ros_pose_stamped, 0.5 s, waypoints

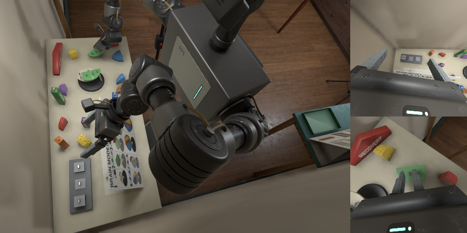R 282 -608 901, 33 -51 -79, -81 -58 4, 20. L 512 59 1331, 71 -1 -71, -32 -89 -31, 110. Base. Camera 484 281 1955, -36 -24 -90, -85 48 21
right_pose: {position: {x: 0.2824, y: -0.6084, z: 0.9008}, orientation: {x: 0.846, y: -0.426, z: 0.276, w: 0.165}}
right_gripper: {position: 0.0202}
left_pose: {position: {x: 0.5122, y: 0.0594, z: 1.3310}, orientation: {x: -0.898, y: 0.214, z: -0.374, w: 0.086}}
left_gripper: {position: 0.1100}
base: {forward: 0.0000, left: 0.0000, turn_left: 0.000}

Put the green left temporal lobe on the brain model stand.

right_pose: {position: {x: 0.2890, y: -0.6197, z: 0.8510}, orientation: {x: 0.818, y: -0.463, z: 0.296, w: 0.170}}
left_pose: {position: {x: 0.5122, y: 0.0594, z: 1.3311}, orientation: {x: -0.898, y: 0.214, z: -0.374, w: 0.086}}
base: {forward: 0.0002, left: 0.0000, turn_left: 0.001}
